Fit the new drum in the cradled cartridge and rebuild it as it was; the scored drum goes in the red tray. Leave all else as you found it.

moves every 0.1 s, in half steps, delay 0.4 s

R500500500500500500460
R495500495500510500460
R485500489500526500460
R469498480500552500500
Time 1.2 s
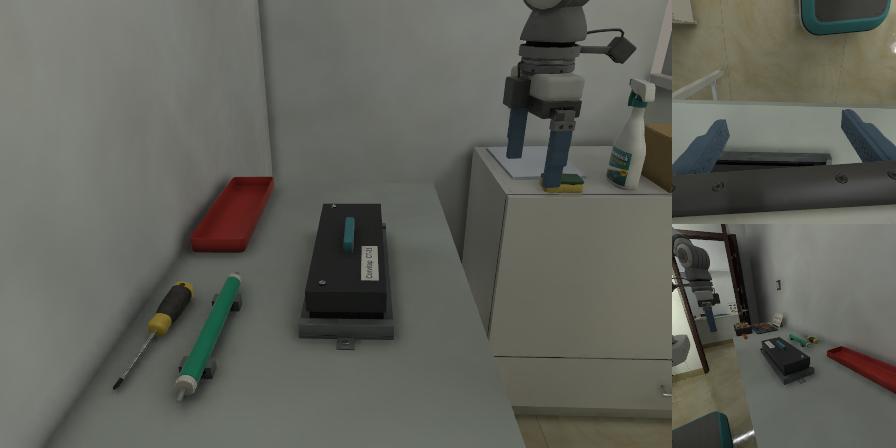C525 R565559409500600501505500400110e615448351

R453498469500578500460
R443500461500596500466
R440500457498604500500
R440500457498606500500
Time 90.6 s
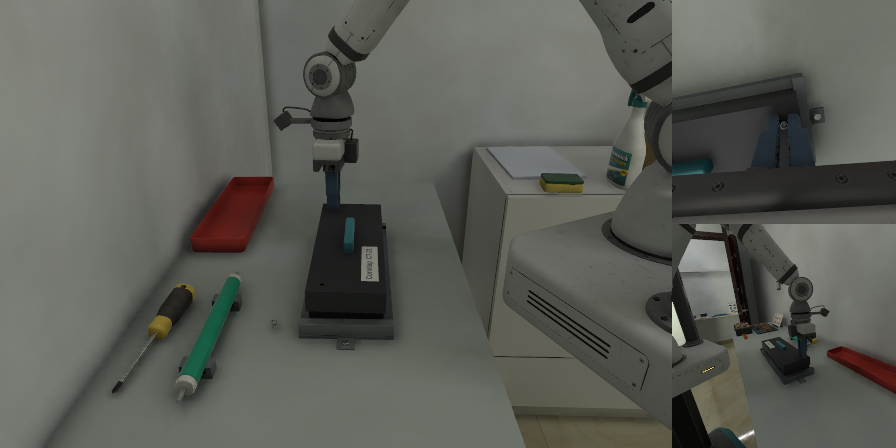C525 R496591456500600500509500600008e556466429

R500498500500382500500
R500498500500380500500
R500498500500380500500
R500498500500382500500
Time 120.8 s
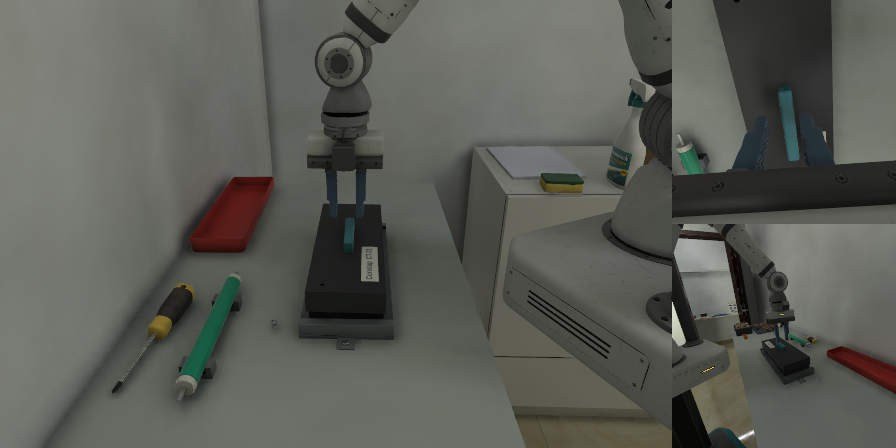C525 R502582426500600501600500491030e565457413

R500516500
R500532500
R500538502
R502530502
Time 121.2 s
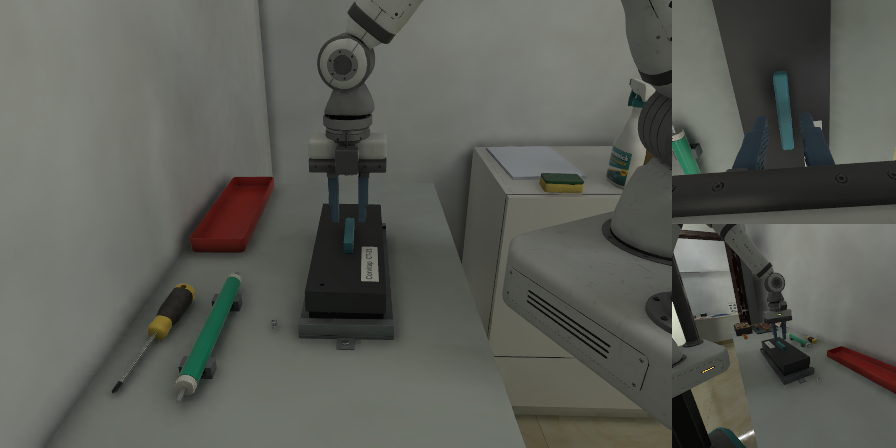C525 R502582423500600500600500493030e566456411

R502516500
R500506500
hold
R500500500500500500470
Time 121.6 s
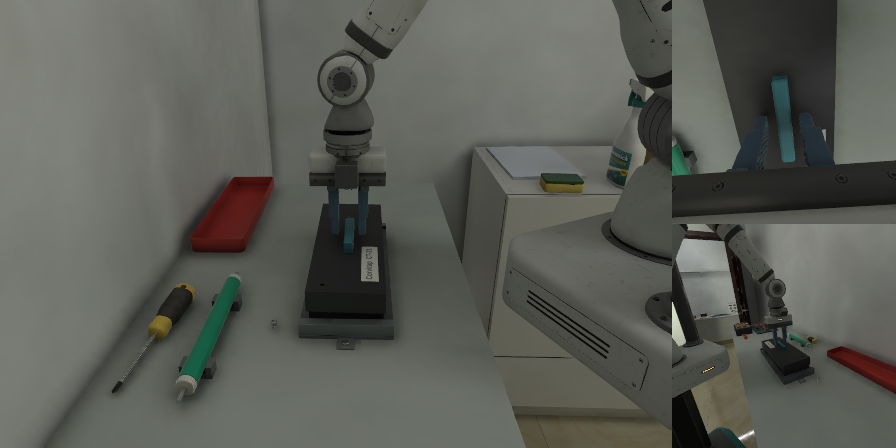C525 R502589423500600500600500492030e562458411

hold
hold
hold
hold
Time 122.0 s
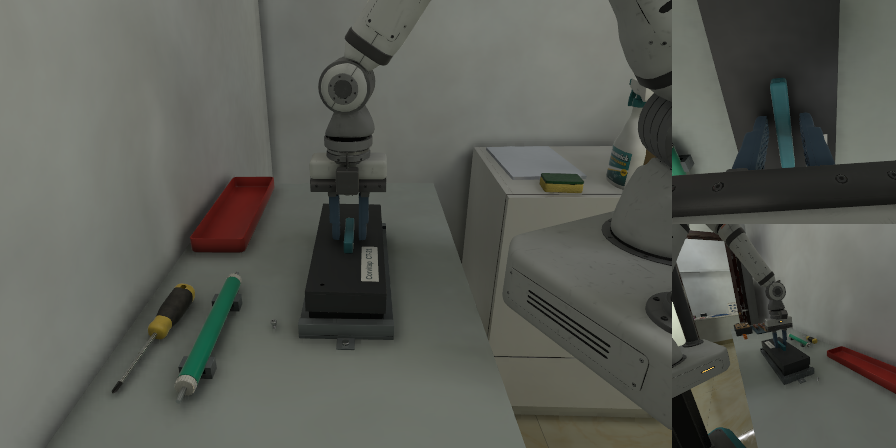C525 R502590423500600500600500492030e561459412

hold
hold
hold
R500490500
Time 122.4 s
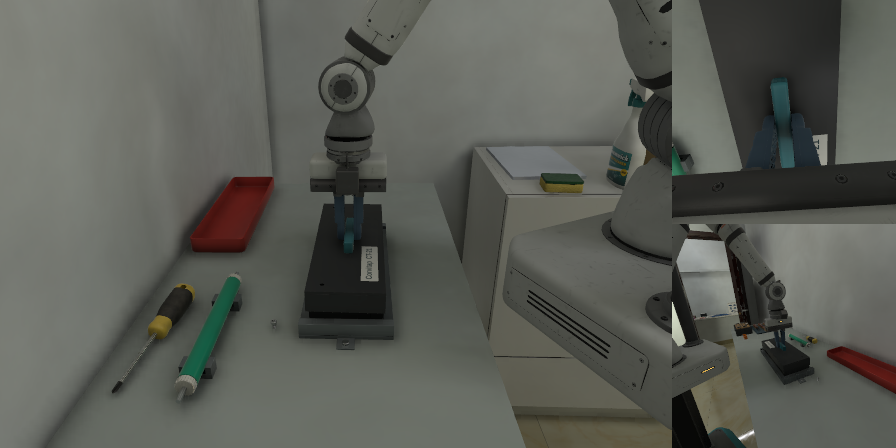C525 R502590423500600500600500493014e561459412

R500478500
R500456500
R501442494500504500500
R502440459500526500500
R504450418500552498500
R505470387500570498500
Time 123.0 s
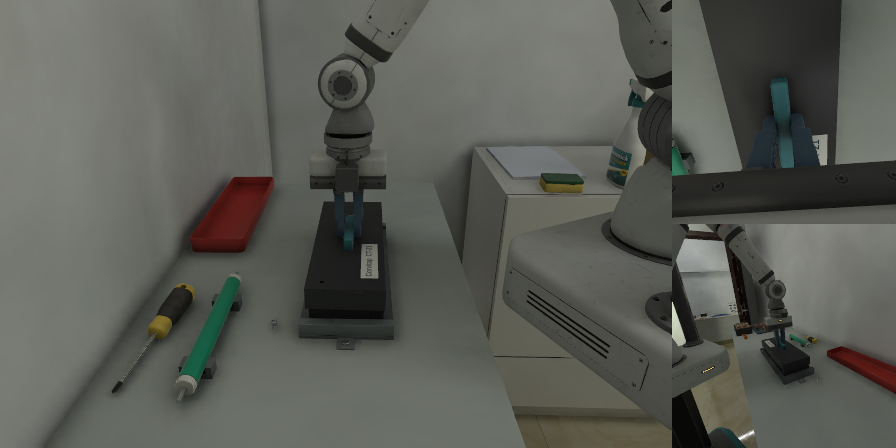C525 R502588423500600500600500493013e562458412

R505488374500580500500
R506500372500584500500
R506500370500584498500
R506500370498582498500
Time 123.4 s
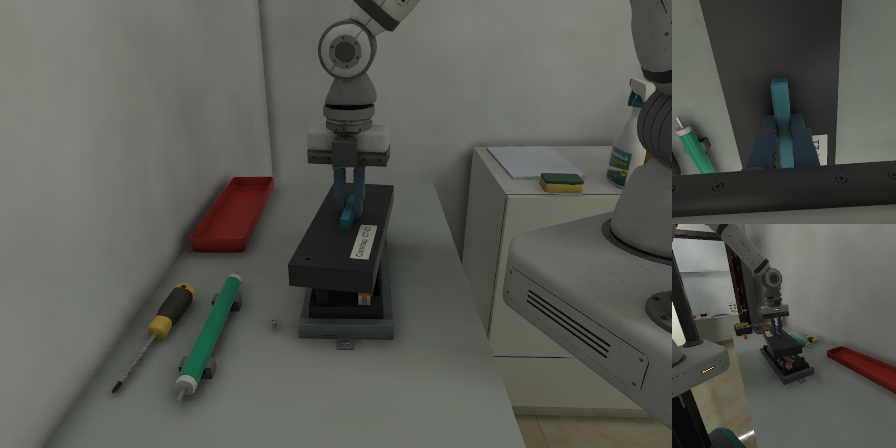C525 R502577415500600500597500474013e570454407

R504500371498582500500
R504502371498584500500
R505508374500580500500
R504532401500564500500
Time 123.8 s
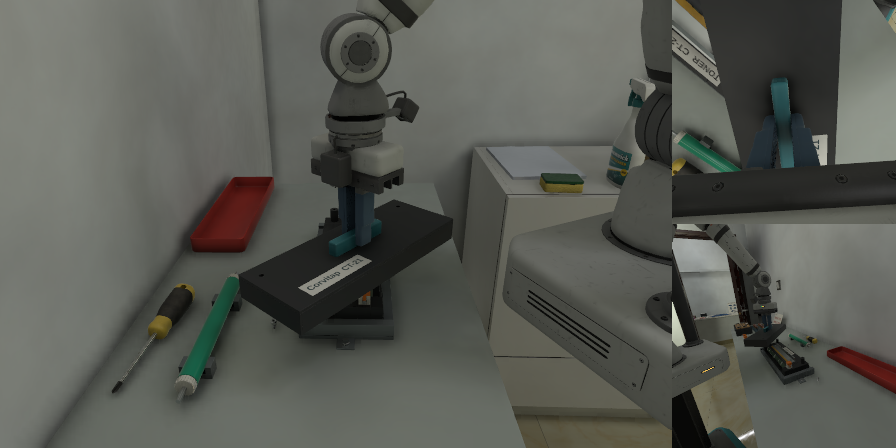C525 R503575388500600501566501425013e571453396

R502560432498544500500
R499580467498522500500
R498586490
R500572500
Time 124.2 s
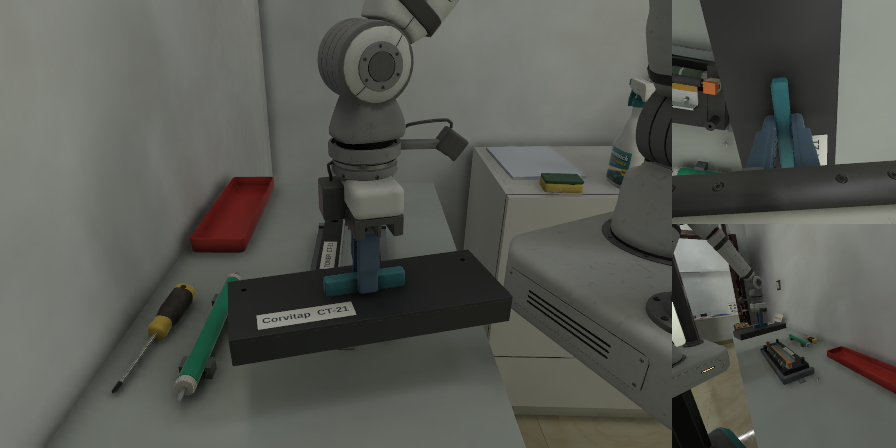C525 R504576362500600501513501401013e570455385

R500550500
R500524500
R500508500
hold
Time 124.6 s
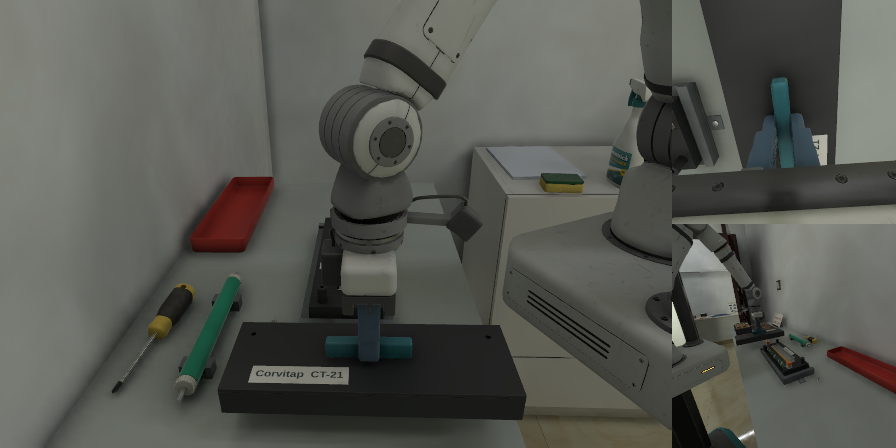C525 R505588353500600501493501400013e561462378

hold
hold
R500502502
R500506502
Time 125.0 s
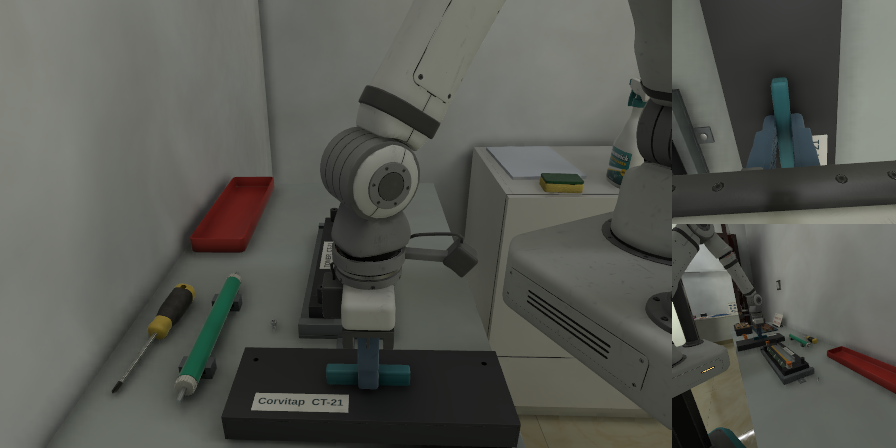C525 R505598352500600500493500400013e557465376

R500508500
R500508500
R502508500
R500498500500500500500
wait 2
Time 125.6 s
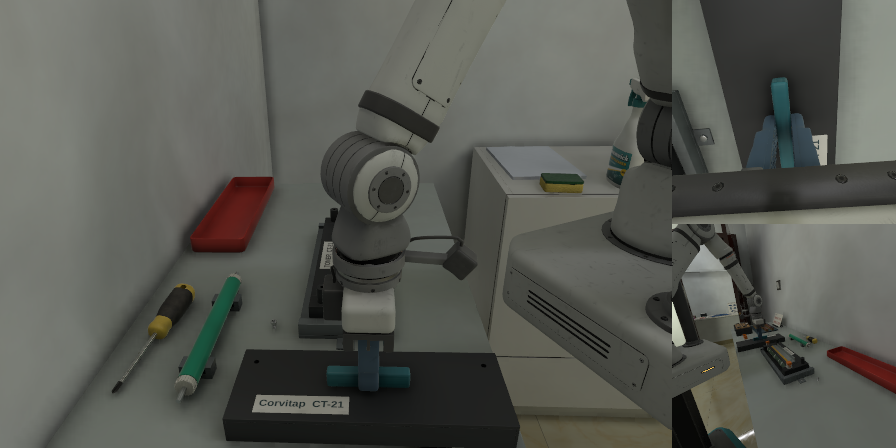C525 R505599353500600500493500400013e556466376

hold
hold
hold
R502500500500500498517
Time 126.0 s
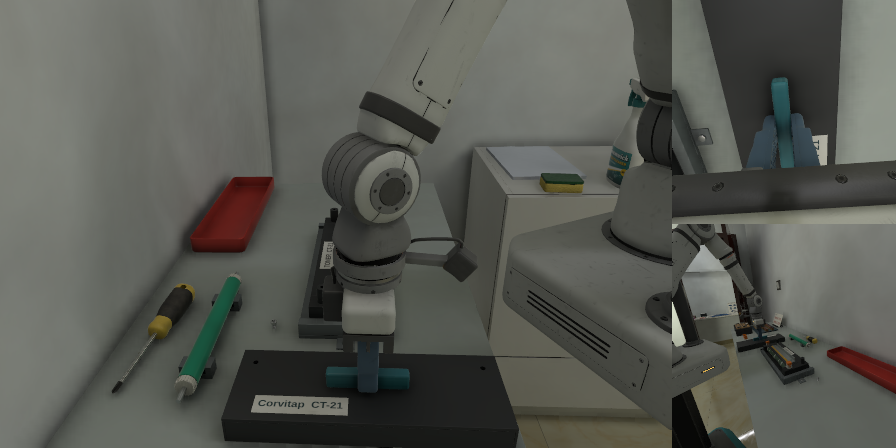C525 R505599353499600500493500400013e556466376

hold
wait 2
R500498502
R500486502
R500470502
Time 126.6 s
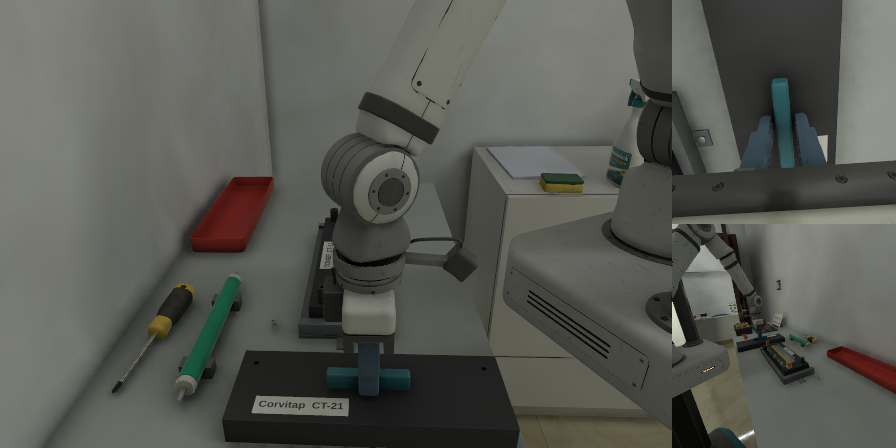C525 R505599352500600500493500400026e556466376

R499450516500480500500
R500438539500452500497
R503452565500422500500
R504478581500404500500
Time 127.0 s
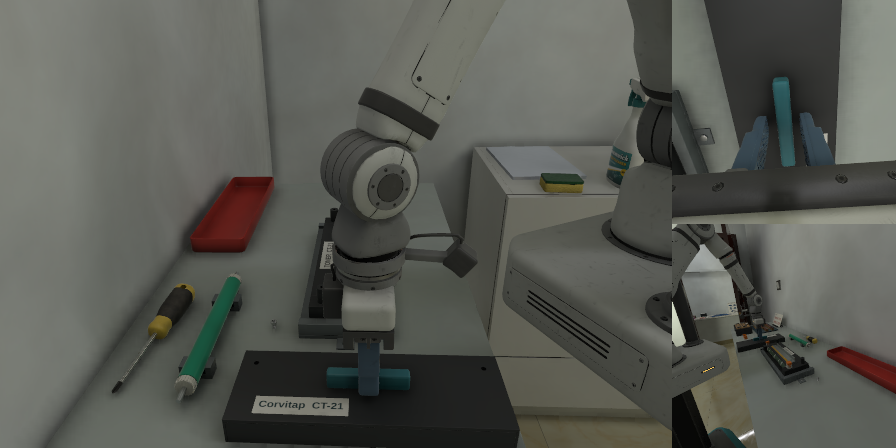C525 R505597353500600500493500400030e557465376

R502496589500394500500
R502500589500390500500
R504500589500390500500
R503498585500392502500
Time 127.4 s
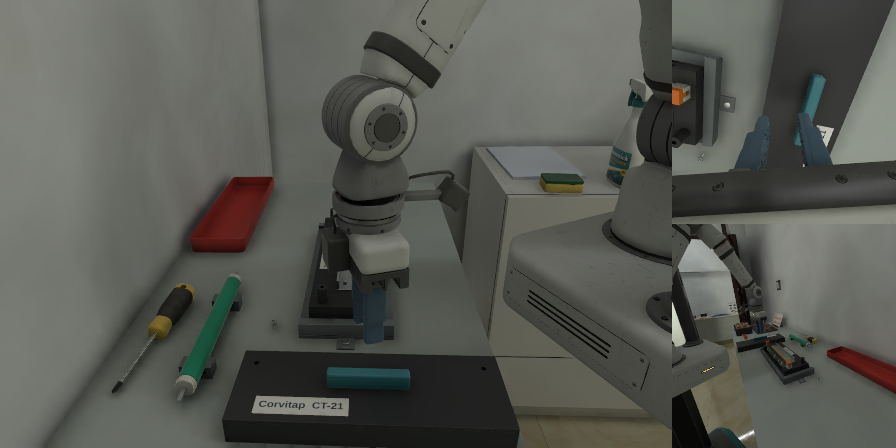C525 R505587362500600500533500406027e563459382

R502500571500412502500
R502500549502438502500
R501500524502468500500
R500500508502488500500
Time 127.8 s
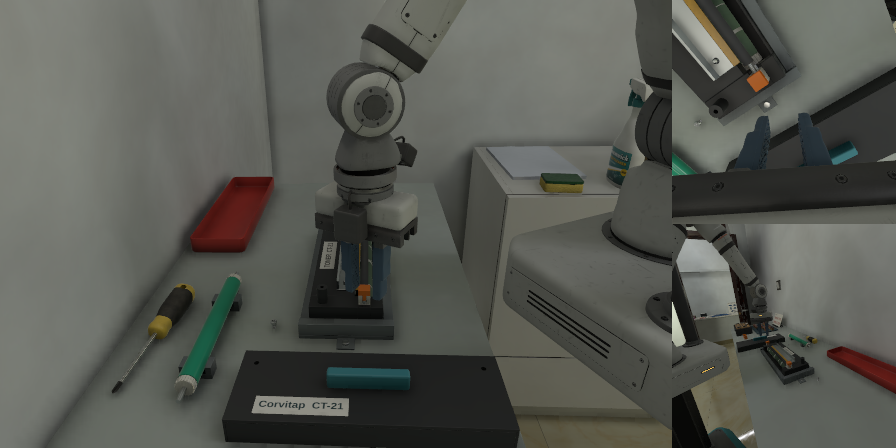C525 R506587379501600499585499447027e564457391

hold
R500500500500500500500
hold
hold
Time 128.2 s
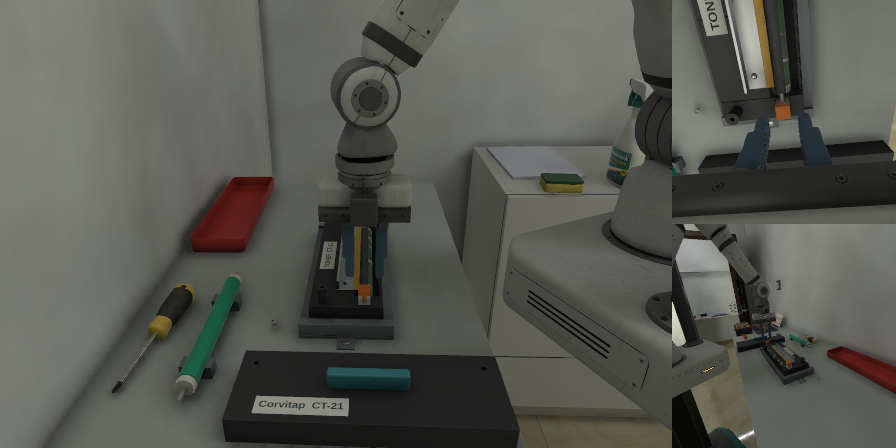C525 R506587390500600500600500492027e565456396

R500514500
R500528500
R500532500
R500526502
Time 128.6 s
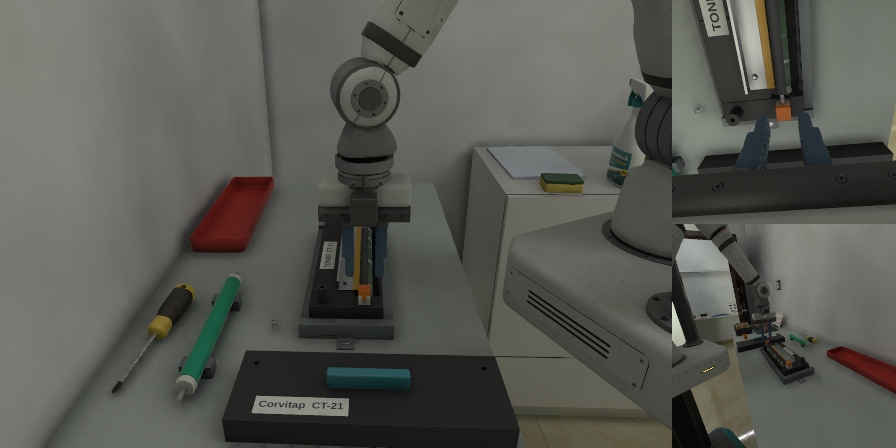C525 R506587390500600500600500493027e565456396

R500516502
R500506500
hold
R500498500500500500482
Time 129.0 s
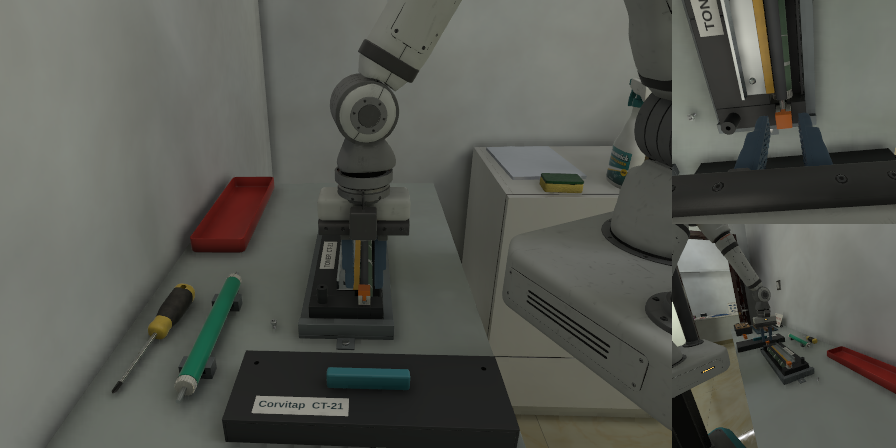C525 R506592390500600500600500493027e562458396

hold
R500500500
hold
hold
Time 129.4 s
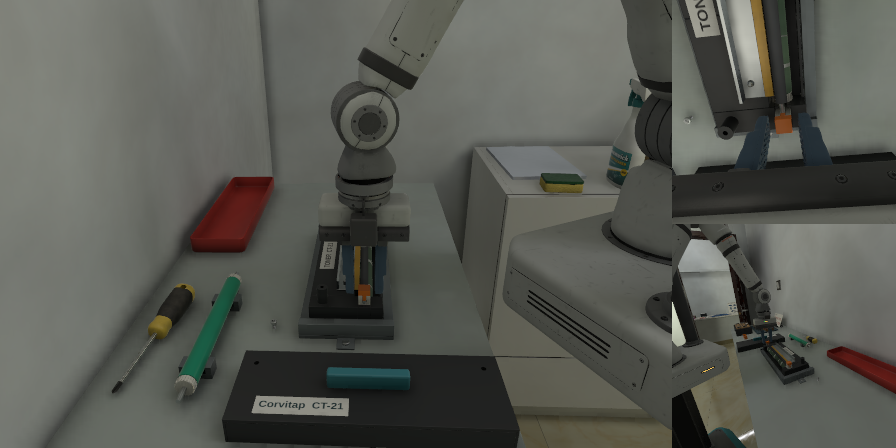C525 R506594390500600500600500493027e560459396

hold
hold
hold
R500484500
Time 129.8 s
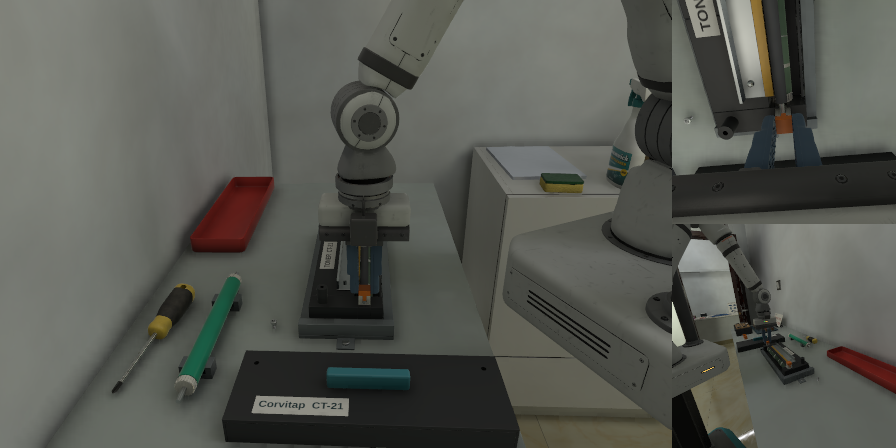C525 R506594390500600500600500493015e560459396

R503468495
R514460471
R527468443
R533496430
R530530437
R519562461
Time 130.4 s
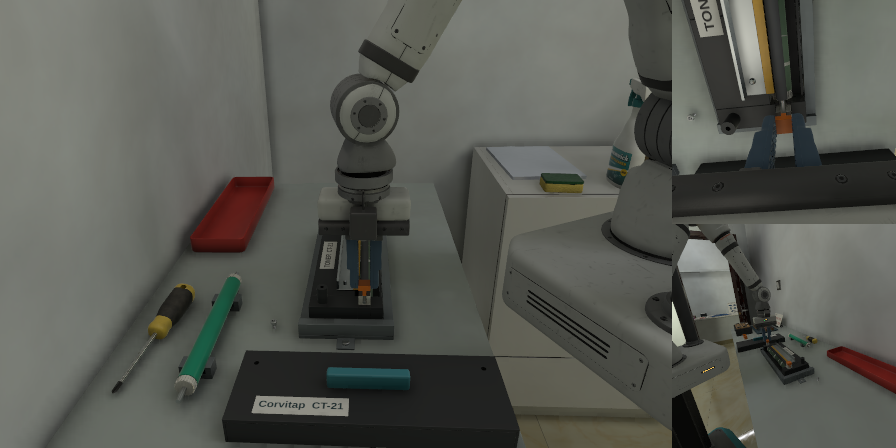C525 R506592390500600500600500493015e563458396

R505574485
R500566498
R500548502
R502526502
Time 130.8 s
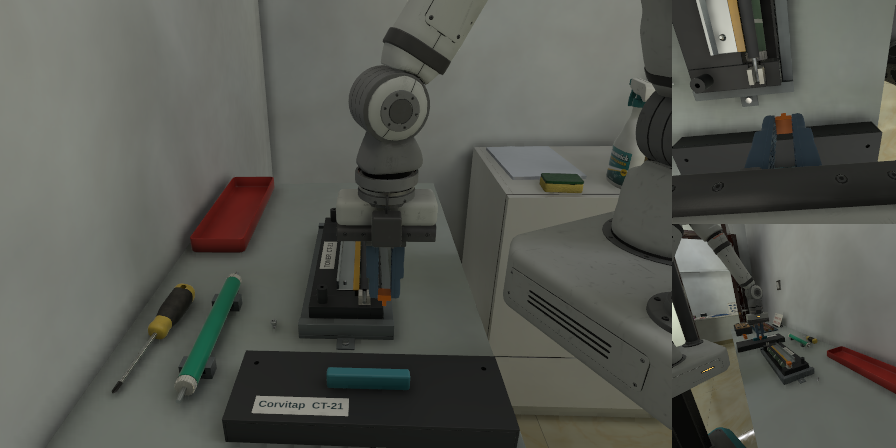C525 R512589377500600501600500493015e566456390

hold
R500500500
hold
hold
